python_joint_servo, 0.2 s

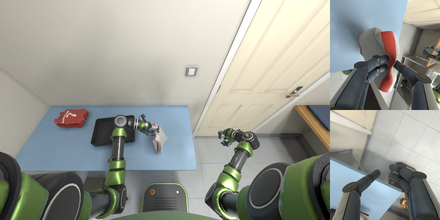R joints 41 -3 100 -135 80 -73, 445 -414 982, 13 5 -99, -86 -50 -14, 19, tips 0 -19 145, 12 17 146, -12 17 147. L joints 4 -3 108 73 -94 104, 453 66 1087, 4 -53 -84, 6 -84 54, 6, tips 0 24 144, 12 1 144, -12 1 145. Torso joints 824. Base. Head 0 54. Camera 106 -1 1820, 59 0 -81, 0 -100 0
right.servo_j([0.719, -0.050, 1.744, -2.354, 1.400, -1.274])
right.gripper.move(0.019)
right.move_thumb(0.000, -0.019, 0.145)
right.move_index(0.012, 0.017, 0.146)
right.move_middle(-0.012, 0.017, 0.147)
left.servo_j([0.069, -0.052, 1.877, 1.271, -1.643, 1.812])
left.gripper.move(0.006)
left.move_thumb(0.000, 0.024, 0.144)
left.move_index(0.012, 0.001, 0.144)
left.move_middle(-0.012, 0.001, 0.145)
torso.move(0.824)
base.move(0.000, 0.000, 0.000)
head.move(0.001, 0.943)

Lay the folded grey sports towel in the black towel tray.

right.gripper.move(0.018)
right.move_thumb(0.000, -0.019, 0.146)
right.move_index(0.012, 0.017, 0.147)
right.move_middle(-0.012, 0.018, 0.147)
left.servo_j([0.114, -0.029, 1.906, 1.303, -1.660, 1.863])
left.gripper.move(0.000)
left.move_thumb(0.000, 0.009, 0.139)
left.move_index(0.012, 0.010, 0.140)
left.move_middle(-0.012, 0.009, 0.141)
